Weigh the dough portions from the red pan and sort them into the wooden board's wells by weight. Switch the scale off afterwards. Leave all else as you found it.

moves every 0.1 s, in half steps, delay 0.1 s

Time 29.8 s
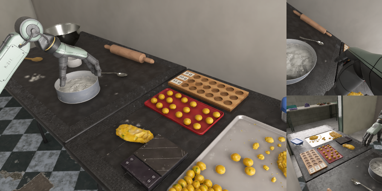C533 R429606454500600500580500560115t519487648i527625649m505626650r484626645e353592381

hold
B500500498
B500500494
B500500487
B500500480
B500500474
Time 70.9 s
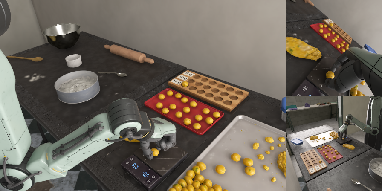C533 R501636378500600500567500574011t527534649i527577650m508552590r487548580e408619353

Rt501495500i500507500
hold
Rt500495500
hold
hold
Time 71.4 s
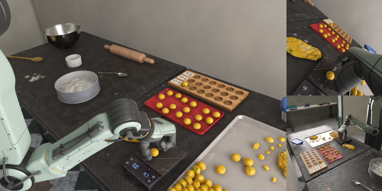C533 R501636378500600500567500574020t527529649i527584650m508552590r487548580e408619353

hold
hold
hold
hold
hold
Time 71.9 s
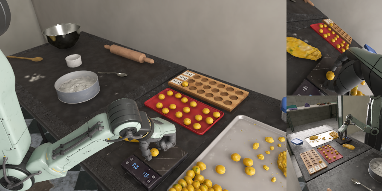C533 R501636378500600500567500574020t527529649i527584650m508552590r487548580e408619353

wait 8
Rt500508500i500491500
hold
hold
hold
hold
hold
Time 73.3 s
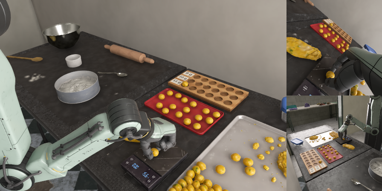C533 R501636378500600500567500574009t527536650i527575650m508552590r487548580e408619353

hold
hold
hold
R500482500
R500464500
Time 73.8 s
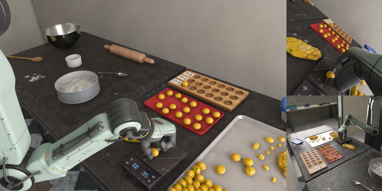C533 R501635378500600500567500574009t527536650i527575650m508552590r487548580e409619353

R502460501
R502466501
R500480500
hold
hold
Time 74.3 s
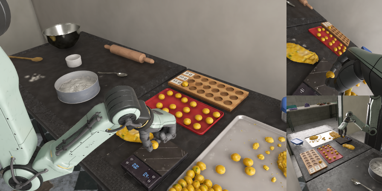C533 R501628378500600500567500574009t527536650i527575650m508552590r487548580e414619353

hold
R508500515
R517498533
R527498553
R535498573
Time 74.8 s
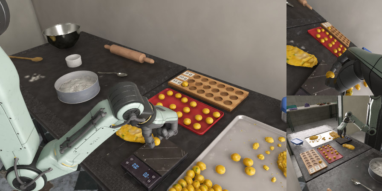C533 R505628384500600500567500574009t527536650i527575650m508552590r487548580e418619353

R541498587500502500500
R545500595
R548500598
R548498598503502499500
R547498595
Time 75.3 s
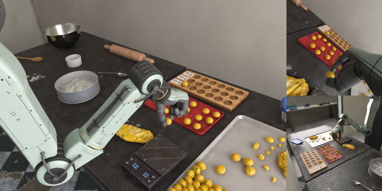C533 R517628410499600499568501573008t527536650i527575650m508552590r487548580e435618359

R549500596503502499500
R548500598
R548500598501502498500
R549498596501504498500
R549498596
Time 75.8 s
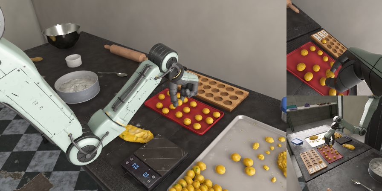C533 R530628437499600499570502572008t527536650i527575650m508552590r487548580e451613372

R549500596503502497500
R549500596
R549500596503502499500
R547502595
R543510586503502499500
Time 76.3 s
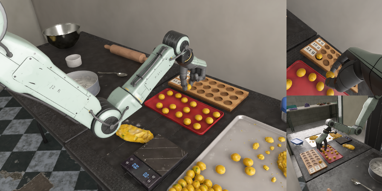C533 R543628464499600499571501571008t527536650i527575650m508552590r487548580e464603389

R537520573
R526532550501502496500
R516542528
R507540511
R502530501
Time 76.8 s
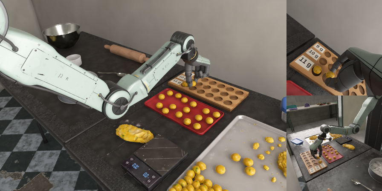C533 R549637476500600499571501570008t527536650i527575650m508552590r487548580e468597396

R501516498
R501506498
hold
hold
Rt500493500i500508500
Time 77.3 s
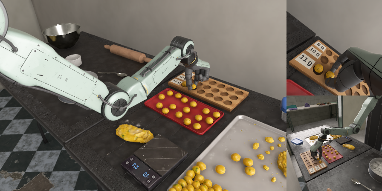C533 R549639476500600500571500570008t527536650i527575650m508552590r487548580e468598395

hold
Ri500507500
hold
hold
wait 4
R500484500
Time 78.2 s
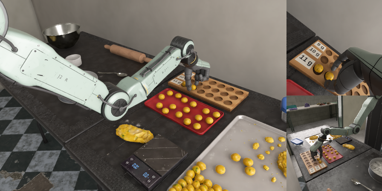C533 R549639476500600500571500570019t527529650i527583650m508552590r487548580e468598395

R496466499
R477454493500492500500
R450452486500484500500
R424466475499476502500
R407482470499472502500
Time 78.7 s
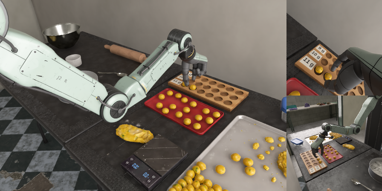C533 R542629473501600500566499576019t527529650i527583650m508552590r487548580e464601392

R401498468499470502500
R403508468499468502500
R416518473499474502500
R433526478499480502500
R458532486499486504500
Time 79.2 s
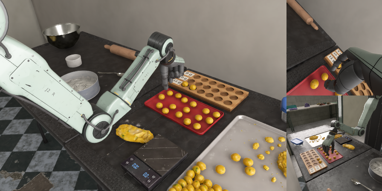C533 R517630465501600501544499590019t527529650i527583650m508552590r487548580e451611381

R481532494
R494520498499498502500
hold
R500500500
hold
R500502500
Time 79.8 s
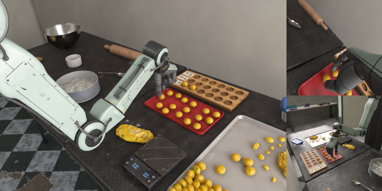C533 R513635464500600500539500592019t527529650i527583650m508552590r487548580e449612380

R500514500
R500528500
R500532500
R500528500
R500516500
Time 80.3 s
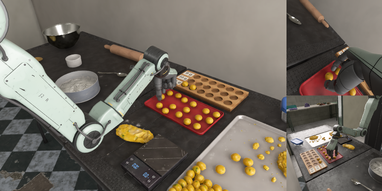C533 R513642464500600500539500592019t527529650i527583650m508552590r487548580e447613378

hold
hold
Rt500506499i500493500
hold
Rt500505500
hold
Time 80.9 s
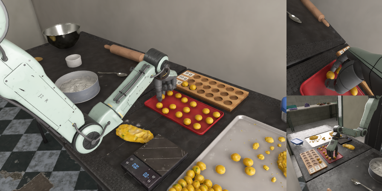C533 R513642464500600500539500592011t527534649i527577650m508552590r487548580e447613378

hold
hold
hold
hold
hold
R500482500
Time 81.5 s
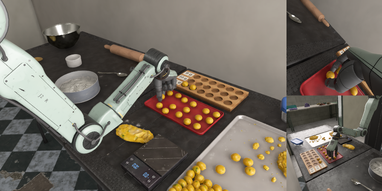C533 R513642464500600500539500592011t527534650i527577650m508552590r487548580e447613378

R500464500
R500460500
R500468500
R500480500
hold
